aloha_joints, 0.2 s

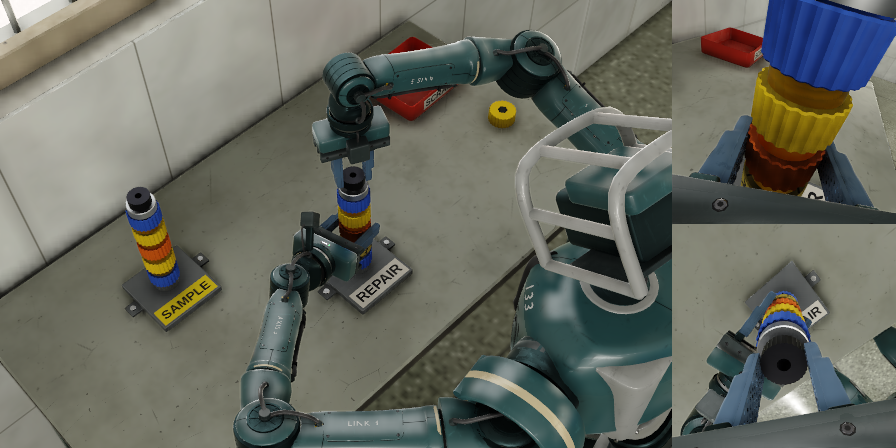R joints 117 8 -91 67 -67 102 -84, 482 -2 261, 0 0 -100, -56 -83 0, 37. L joints 90 42 -105 100 -8 26 -91, 483 -11 125, 9 -96 -26, -99 -10 1, 55. Torso joints 244. Base. Camera -141 746 1375, 41 -46 -79, -78 -62 -4
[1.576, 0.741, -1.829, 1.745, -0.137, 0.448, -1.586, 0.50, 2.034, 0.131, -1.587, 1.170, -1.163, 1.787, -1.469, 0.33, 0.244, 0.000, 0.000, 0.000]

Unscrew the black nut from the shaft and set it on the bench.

[1.573, 0.740, -1.828, 1.740, -0.136, 0.448, -1.587, 0.41, 2.015, 0.130, -1.553, 1.156, -1.186, 1.814, -1.942, 0.25, 0.245, 0.000, 0.000, 0.000]
